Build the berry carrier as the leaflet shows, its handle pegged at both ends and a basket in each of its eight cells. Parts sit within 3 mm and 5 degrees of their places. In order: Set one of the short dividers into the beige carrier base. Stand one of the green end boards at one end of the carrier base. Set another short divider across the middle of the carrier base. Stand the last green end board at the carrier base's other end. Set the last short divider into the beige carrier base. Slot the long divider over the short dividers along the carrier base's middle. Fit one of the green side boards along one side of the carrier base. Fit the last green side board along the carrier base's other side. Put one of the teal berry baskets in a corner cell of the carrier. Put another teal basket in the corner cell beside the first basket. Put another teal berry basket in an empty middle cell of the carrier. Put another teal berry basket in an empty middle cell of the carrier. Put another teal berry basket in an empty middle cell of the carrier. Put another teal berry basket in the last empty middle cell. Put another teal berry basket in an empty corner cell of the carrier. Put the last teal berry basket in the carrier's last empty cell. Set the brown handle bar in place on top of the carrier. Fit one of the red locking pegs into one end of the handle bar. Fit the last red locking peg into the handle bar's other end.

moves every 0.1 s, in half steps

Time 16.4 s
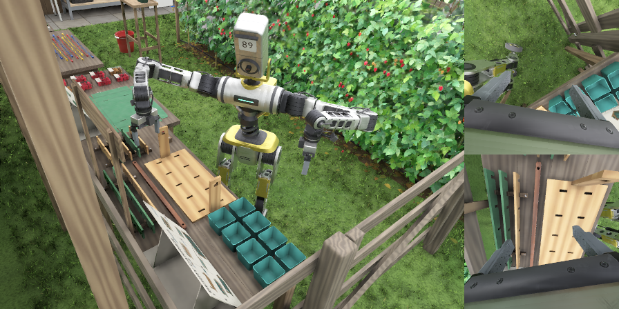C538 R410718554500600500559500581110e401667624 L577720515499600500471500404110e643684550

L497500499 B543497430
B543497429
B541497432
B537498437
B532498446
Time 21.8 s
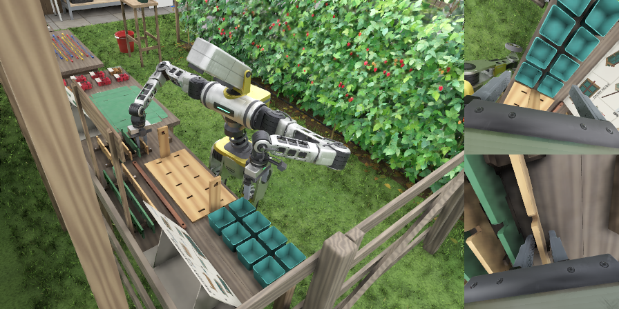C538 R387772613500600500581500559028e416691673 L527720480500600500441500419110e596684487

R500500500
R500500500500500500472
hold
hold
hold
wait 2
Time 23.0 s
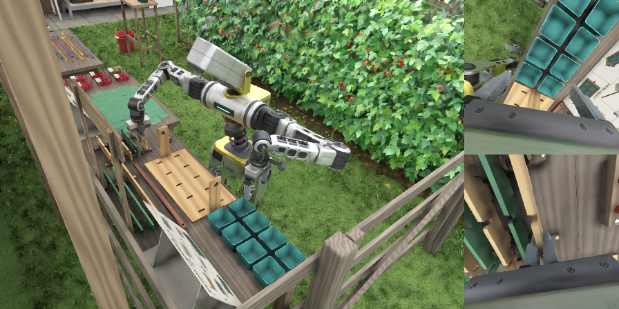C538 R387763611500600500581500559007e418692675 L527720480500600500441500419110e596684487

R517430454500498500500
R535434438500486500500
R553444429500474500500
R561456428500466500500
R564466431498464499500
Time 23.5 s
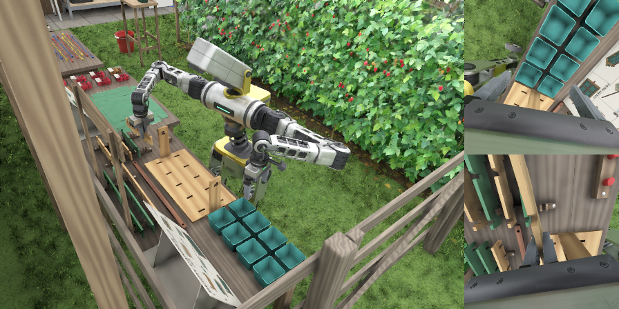C538 R398746595499600500569500572007e408688666 L527720480500600500441500419110e596684487

R566474432500462497500
R563480435500462500500
R562484440500464500500e458468425
R564488441498464499500e462466420
R564490444498464499500
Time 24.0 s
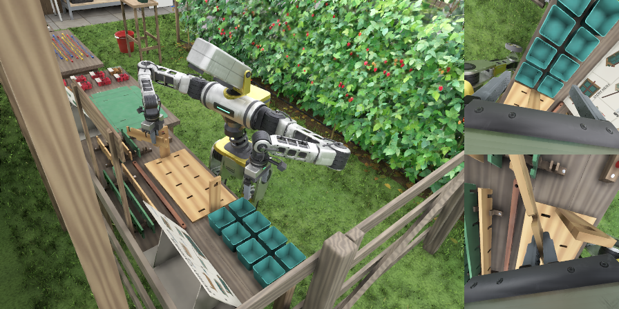C538 R415741577500600500540500592007e395681646 L527720480500600500441500419110e596684487

R564494447501464498500
R561496447500464500500
R561500447498464499500
R563502448498462499500
R563504448500462500500e501482395
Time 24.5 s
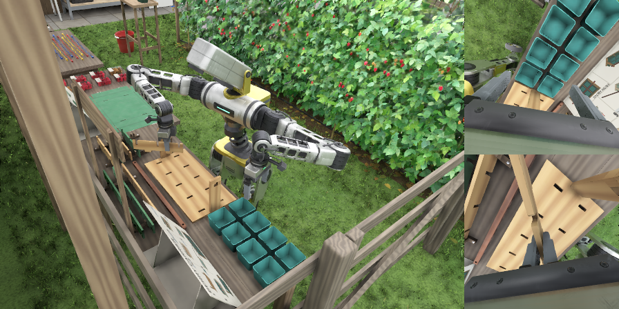C538 R433740562500600500505500600007e390675619 L527720480500600500441500419110e596684487

R566506448500464500500e509482394
R567510449500464500500
R569514450498464499500
R569520450498464499500
R573526451498462499500
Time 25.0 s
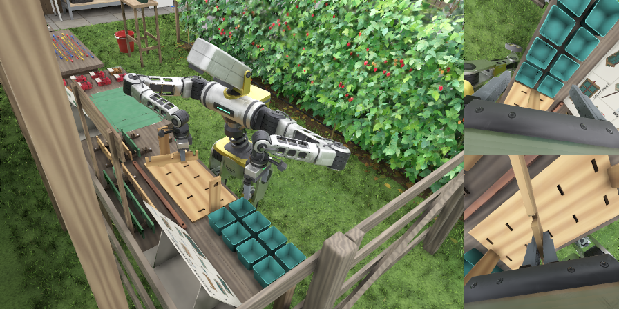C538 R451744548500600500470500595007e395674590 L527720480500600500441500419110e596684487

R578534452500464500500
R578544455500464500500
R576556464498466499500e558530416
R567566475498476499500
R557570487498486499500
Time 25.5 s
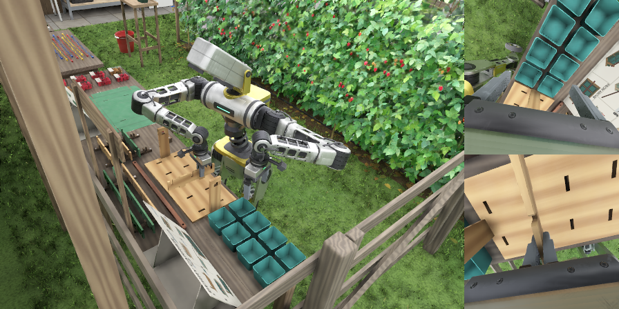C538 R472757537500600501442500581007e409682565 L527720480500600500441500419110e596684487

R538560498
R519542505
R506520505499500502500
R502506501
hold
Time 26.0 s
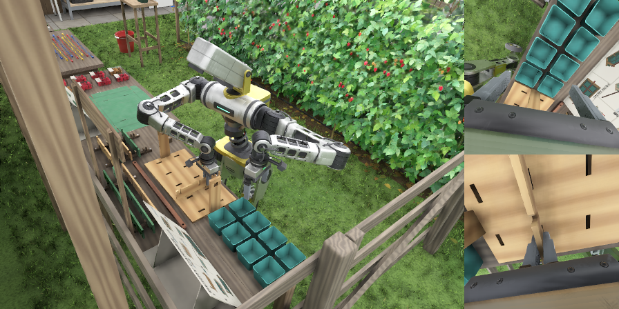C538 R478767537500600500440500580007e414689560 L527720480500600500441500419110e596684487

hold
R499508502
R499518502501502498500
R500520500
R498518499
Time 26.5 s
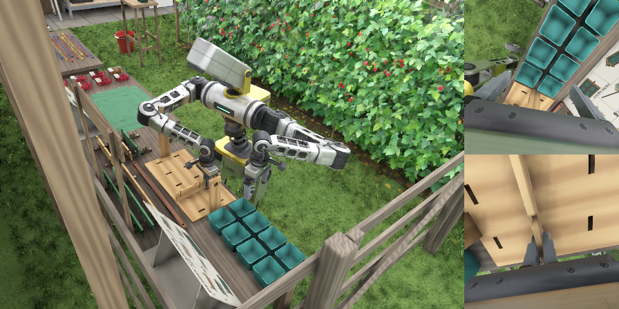C538 R478770537501600501440500580007e414691560 L527720480500600500441500419110e596684487

R500516500
R500514500
R500508500
hold
hold
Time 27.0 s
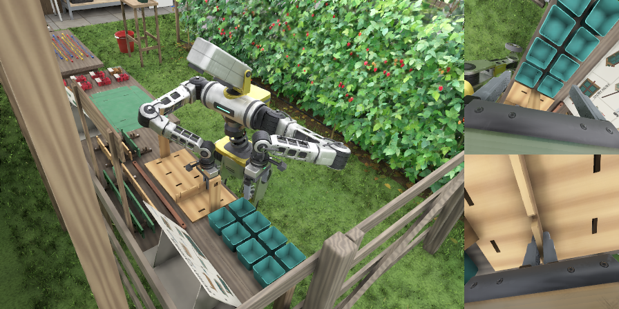C538 R478773537500600500440500580007e415692560 L527720480500600500441500419110e596684487

R500502500500500500521
hold
hold
hold
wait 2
R500480500
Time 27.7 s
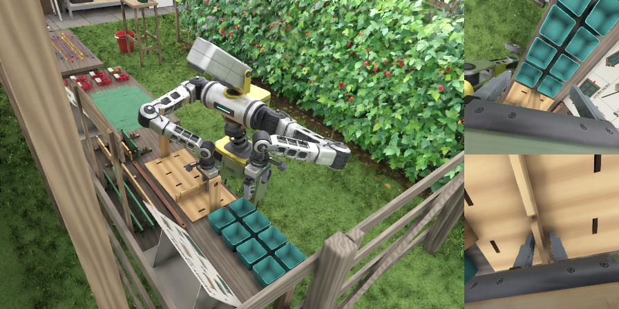C538 R478773537500600500440500580028e415692560 L527720480500600500441500419110e596684487

R500460500
R497450500
R493448499
R473446504500506500500
R451446512501512498500
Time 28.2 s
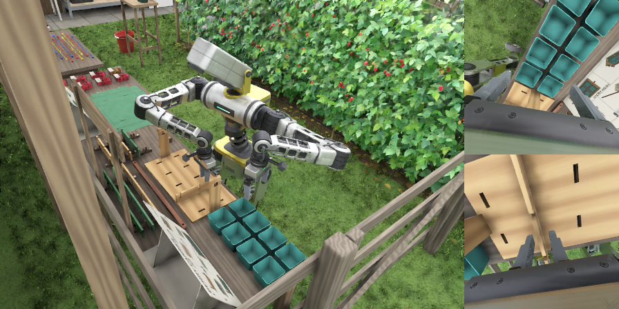C538 R474759538500600500443500582028e411684563 L527720479500600500441500419110e596684487

R432450527501522498500
R417458538500532500500
R416466543502536501500
R421474544502536501500
R425480542502536501500e458482595
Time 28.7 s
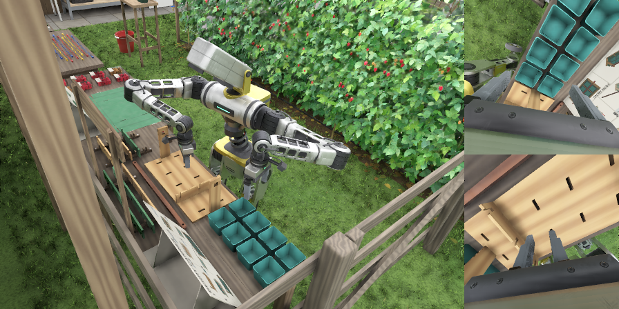C538 R452748548501600500471500596028e395677586 L527720480500600500441500419110e596684487

R427484541500538500500e470482597
R429486543500538500500e476492599
R432488542502536501500
R430490541502536501500
R432492542502536501500
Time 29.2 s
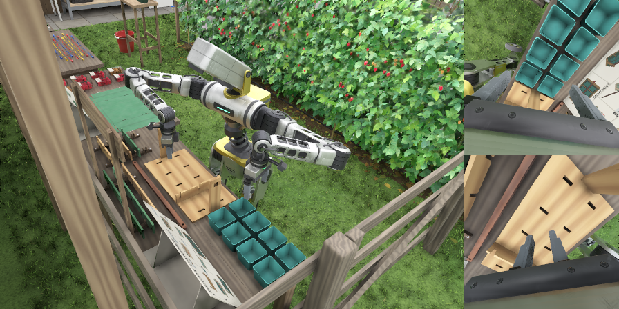C538 R432745560501600500506500600028e389676614 L527720480500600500441500419110e596684487

R433492541500538500500
R435494542500538500500
R433496544502536501500
R433496544502536501500
R432498545500536503500
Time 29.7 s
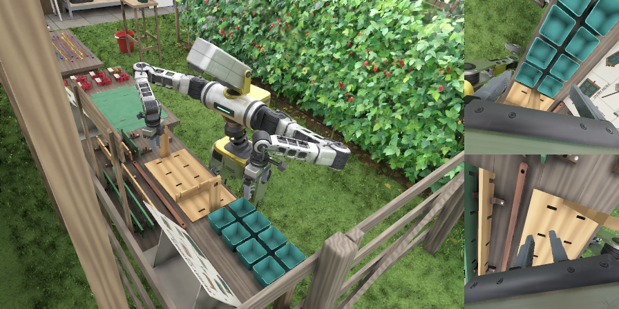C538 R414743572501600500541500591028e393680639 L527720480500600500441500419110e596684487

R431500547500536503500
R428504547500538500500
R427506551500538500500
R426510556502536501500
R424518559502536501500
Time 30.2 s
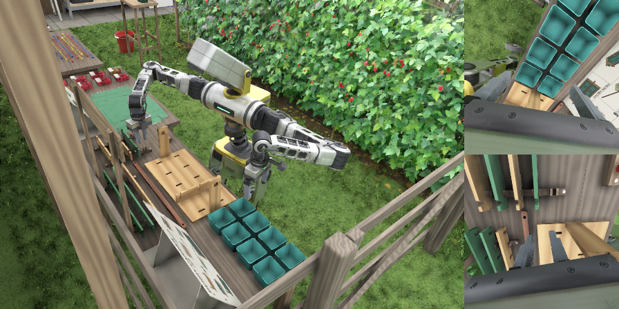C538 R394745587500600500570500571028e401686657 L527720480500600500441500419110e596684487

R428530560500532500500
R440538557500526500500
R464538541502514501500
R487534523
R498520509
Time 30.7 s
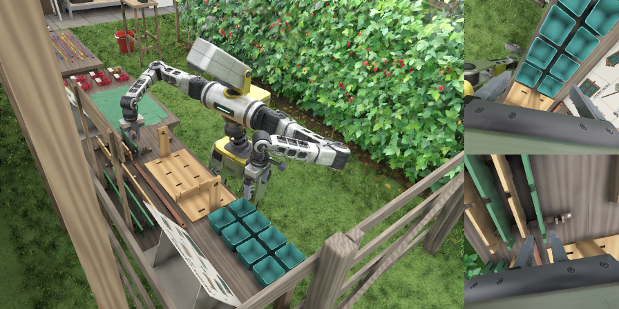C538 R383755599500600500581499559028e407688665 L527720480500600500441500419110e596684487

R500506503
hold
hold
R500516500500502500500
R502534501
R502546501
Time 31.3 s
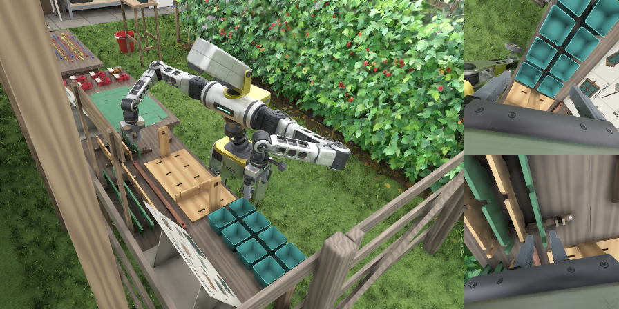C538 R383759599500600500581500559028e407688665 L527720480500600500441500419110e596684487

R500548500
R500544500
R500534500
R500520500
hold
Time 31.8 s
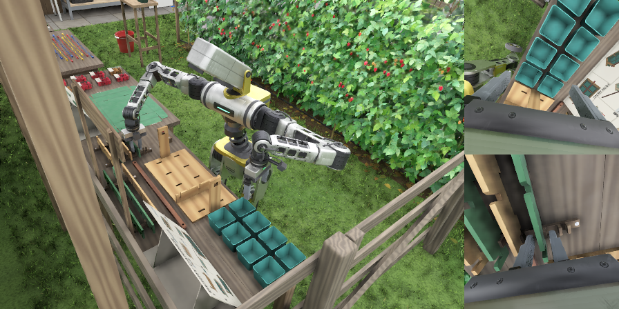C538 R383769599500600500581500558028e405689663 L527720480500600500441500419110e596684487

hold
R500498500499500502472
hold
hold
hold
